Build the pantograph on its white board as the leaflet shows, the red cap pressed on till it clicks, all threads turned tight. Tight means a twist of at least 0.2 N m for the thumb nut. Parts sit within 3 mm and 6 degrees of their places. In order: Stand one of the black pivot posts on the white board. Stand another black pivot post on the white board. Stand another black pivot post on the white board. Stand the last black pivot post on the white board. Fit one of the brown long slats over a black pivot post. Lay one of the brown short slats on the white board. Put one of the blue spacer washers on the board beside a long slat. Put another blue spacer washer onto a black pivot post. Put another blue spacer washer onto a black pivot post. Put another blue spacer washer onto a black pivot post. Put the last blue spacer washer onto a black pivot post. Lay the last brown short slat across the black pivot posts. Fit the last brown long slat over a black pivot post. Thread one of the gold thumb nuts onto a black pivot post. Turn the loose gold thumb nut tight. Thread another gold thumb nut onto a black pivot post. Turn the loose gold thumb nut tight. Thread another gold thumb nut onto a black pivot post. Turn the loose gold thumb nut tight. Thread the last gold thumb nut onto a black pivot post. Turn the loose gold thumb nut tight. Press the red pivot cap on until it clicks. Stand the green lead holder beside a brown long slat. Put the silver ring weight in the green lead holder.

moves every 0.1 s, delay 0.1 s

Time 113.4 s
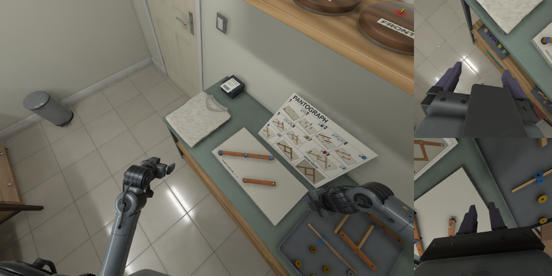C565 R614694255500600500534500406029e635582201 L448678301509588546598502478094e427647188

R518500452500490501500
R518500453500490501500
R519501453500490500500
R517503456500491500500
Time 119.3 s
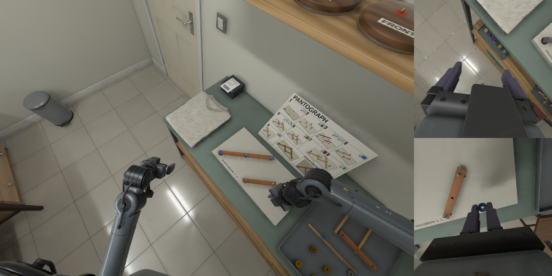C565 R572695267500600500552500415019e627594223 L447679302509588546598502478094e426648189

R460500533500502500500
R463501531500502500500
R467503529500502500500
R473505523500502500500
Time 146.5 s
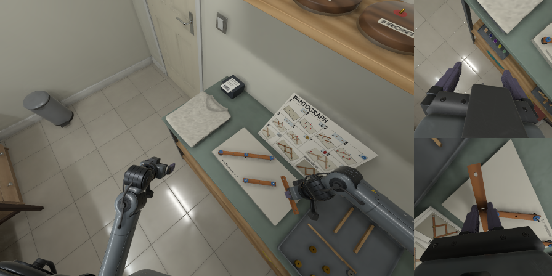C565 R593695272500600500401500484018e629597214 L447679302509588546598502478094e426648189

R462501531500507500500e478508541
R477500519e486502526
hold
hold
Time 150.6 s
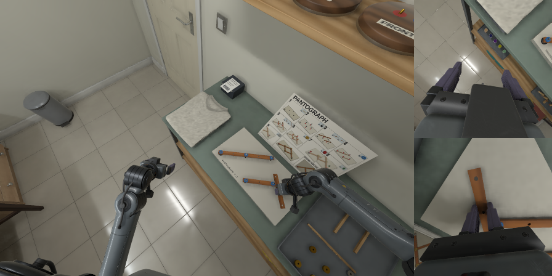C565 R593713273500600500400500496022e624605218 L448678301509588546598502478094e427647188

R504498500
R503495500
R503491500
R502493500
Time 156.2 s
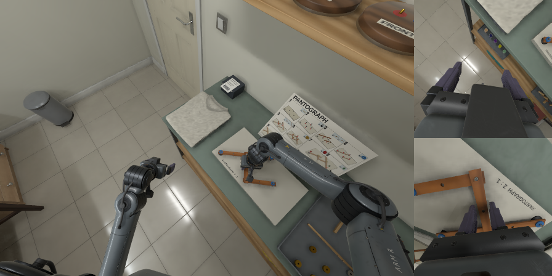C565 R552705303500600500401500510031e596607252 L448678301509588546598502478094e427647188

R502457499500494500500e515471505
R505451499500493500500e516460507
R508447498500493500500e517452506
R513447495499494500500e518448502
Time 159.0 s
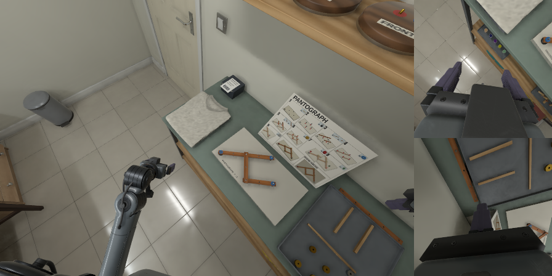C565 R678663254499600500416499445000e637567199 L448678301509588546598502478094e427647188

R544501483499494499500
R536501487500494499500
R528501490500495499500
R519500493500497499500
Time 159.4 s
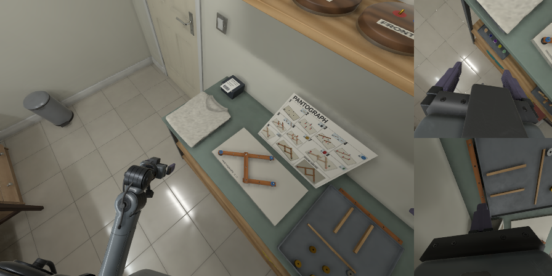C565 R696664248499600500422500438000e635569210 L448679301509588546598502478094e427647188

R510500497500498500500e494510515
R504500498e497507509
Re499503503
hold
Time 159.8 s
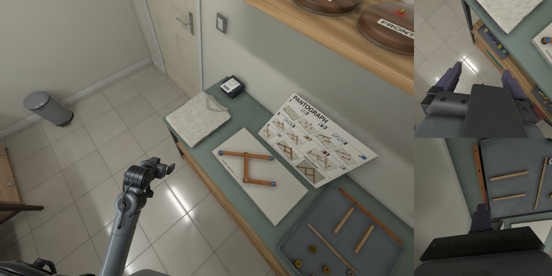C565 R700663246499600500423499436000e633573217 L448678301509588546598502478094e427647188

hold
hold
R500504500e500503499 L500504500e500503500
R501510500e500509499 L500510500e500509500
R500516500e500516499 L500516500e500516500
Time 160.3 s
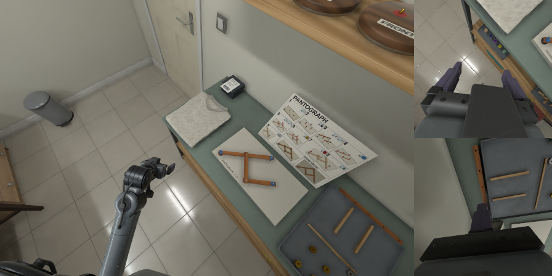C565 R700664246499600500423500436000e633574217 L448679301509588546598502478094e427647188

R499520501e500521500 L500520500e500520500
R500525500e499524501 L500525500e499521499
R500525500e499524501 L500525500e498520499
R500522500e500521500 L499521500e499520500
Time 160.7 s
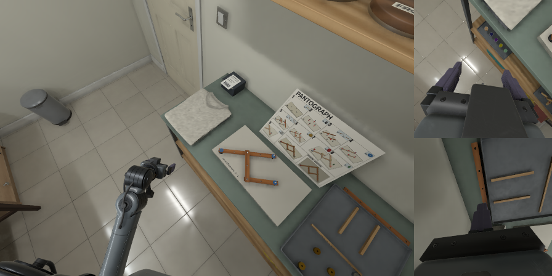C565 R703666244499600500423500436000e636575214 L451681297509588546598502478094e430648184

R501519500e500520499 L500520500e500520500
R501519500e500520499 L500520500e500520500
R500520500e500520499 L500520500e501520500
R500520500e500520499 L500519500e501520500
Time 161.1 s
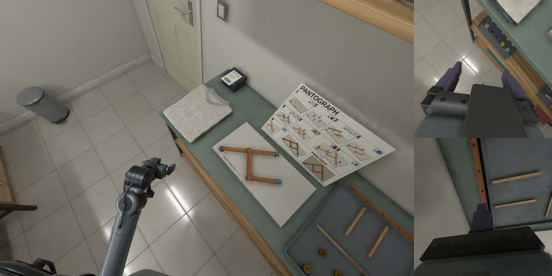C564 R700661246499600500422500437000e633571219 L449676305510588546597502476094e426643192

R500521500e500521500 L500520500e500520500
R500519500e500520499 L501520500e500520500
R500519500e500520499 L500520500e500520500
R501520500e500521500 L500520500e500520500
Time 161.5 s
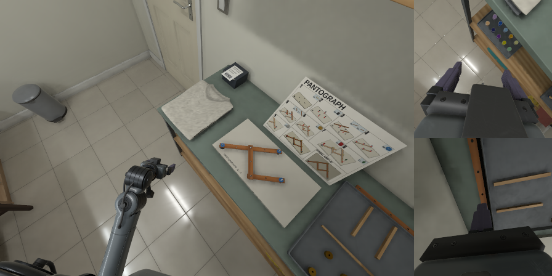C565 R698669245499600500423500436000e631578217 L447683302509588546597502477094e424650188

R500519500e500520500 L499519500e500520500
R500515500e501517498 L499514500e501520501
R500508500e501511498 L501508500e502515501
hold
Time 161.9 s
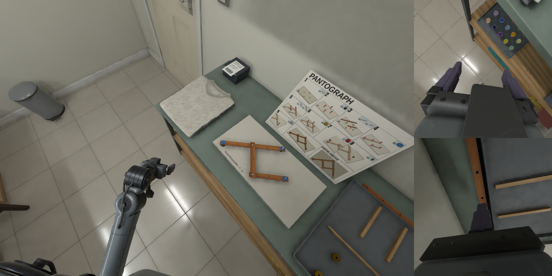C565 R701661251500600500423500436000e634571221 L448676304509588546598502478094e428644191

hold
hold
hold
hold
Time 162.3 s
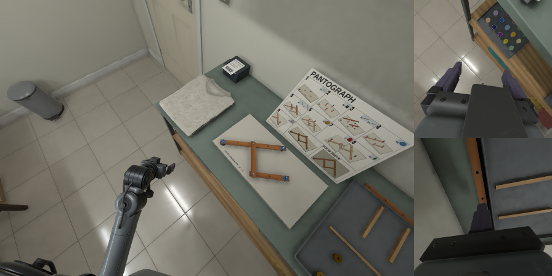C564 R701661245499600500423500436000e635571216 L449676299509588546598502478094e429644186

R501508500
R501516501500500499500
R500519501 L499500500
R500519500
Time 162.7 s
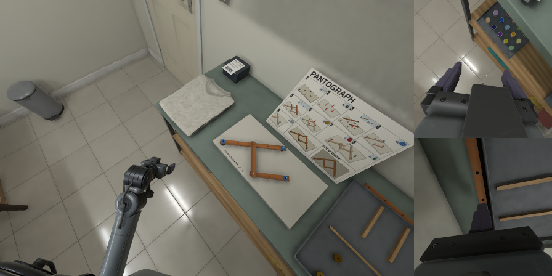C564 R701664246500600500423500436000e634573217 L449676299509588546598502478094e429644186

R501521500
R501521500
R500517500
R500511500
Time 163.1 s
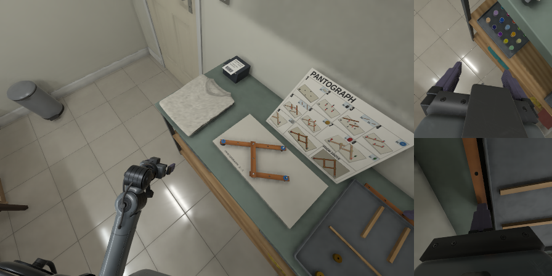C564 R702673246500600500423500436000e632580220 L449676299509588546598502478094e429644186

R501505500
R501503501
R502502502
R504502503
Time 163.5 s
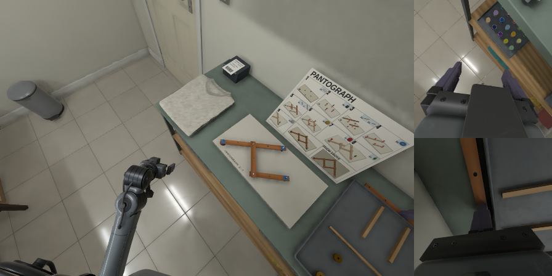C564 R702676246500600500423500436000e631583221 L449676299509588546598502478094e429644186

R505502504
R504502505
hold
R500501501
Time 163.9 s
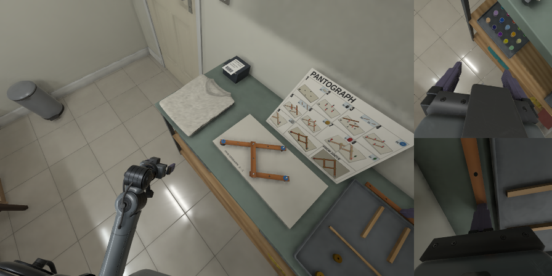C564 R704676247500600500423500436000e629586223 L449676299509588546598502478094e429644186

R500498500
R500494500500500500531
R500491500
R500491500
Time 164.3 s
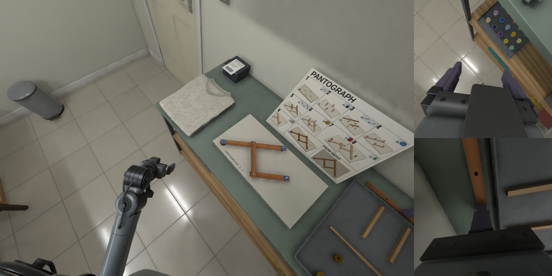C564 R704675247500600500423500436000e629586223 L449676299509588546598502478094e429644186

R500494500
R500497500
R500499500
hold
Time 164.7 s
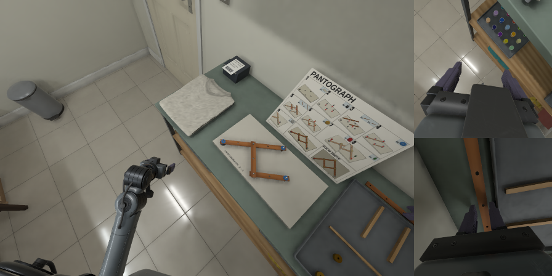C564 R704672247500600500423500436031e630584223 L449676299509588546598502478094e429644186

hold
R500506500500501500500
R500511499
R499512499500501500500
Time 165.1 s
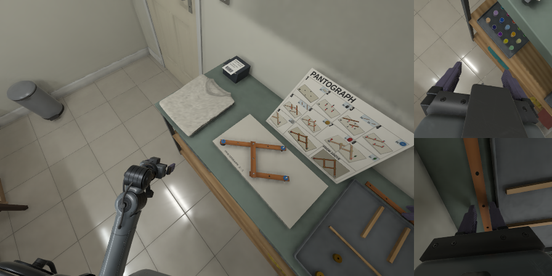C564 R704674247500600500423500436031e629584224 L449676299509588546598502478094e429644186

R500510500
R500506501
hold
hold
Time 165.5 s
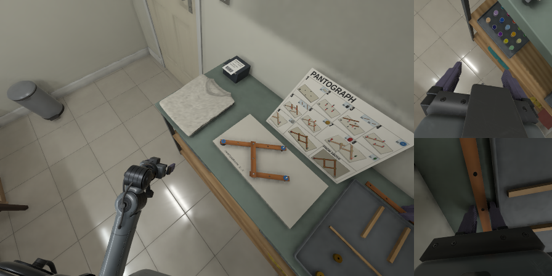C564 R704677247500600500422500437031e629587223 L449676299509588546598502478094e429644186

R501500499
R501500500500500500469
R500500500
hold
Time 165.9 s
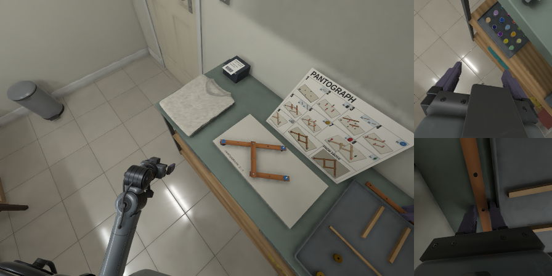C564 R704677247500600500422500437031e629587223 L449676299509588546598502478094e429644186

hold
hold
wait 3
R500490500
R500478500
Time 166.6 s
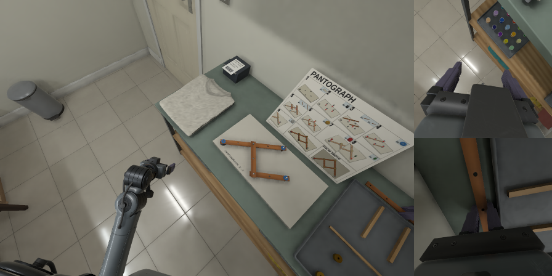C564 R704677247500600500422500437022e629587223 L449676299509588546598502478094e429644186

R500465500500503500500
R498461498500507500500
R494472495500507500500e508477490
R487486492499504501500e513478473
